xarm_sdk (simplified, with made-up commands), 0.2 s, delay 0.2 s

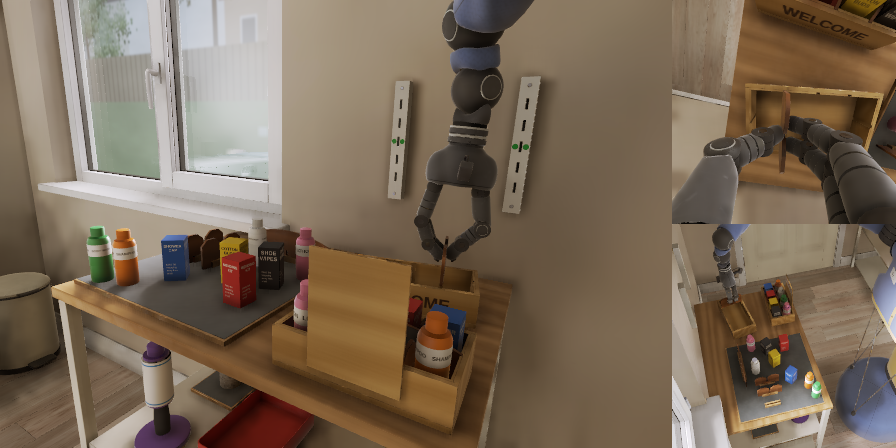R 812 -388 112, -2 7 -100, -21 98 7, 0, tips 0 -11 176, 15 10 177, -15 10 177. Base. Camera 178 -525 300, 85 48 -24, 50 -87 4
arm.set_servo_cartesian([811.8, -387.9, 111.9, 175.8, -0.3, -168.0])
arm.set_gripper_position(0)
arm.move_thumb(0.0, -11.0, 175.6)
arm.move_index(15.2, 10.4, 177.3)
arm.move_middle(-15.2, 10.0, 177.2)
base.move(0.0, 0.0, 0.0)

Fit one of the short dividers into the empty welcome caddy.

arm.set_servo_cartesian([812.1, -387.9, 107.2, 175.8, -0.3, -168.0])
arm.move_thumb(0.0, 10.7, 164.1)
arm.move_index(15.2, -6.5, 168.9)
arm.move_middle(-15.2, -6.7, 169.1)
base.move(0.1, 0.0, 0.0)
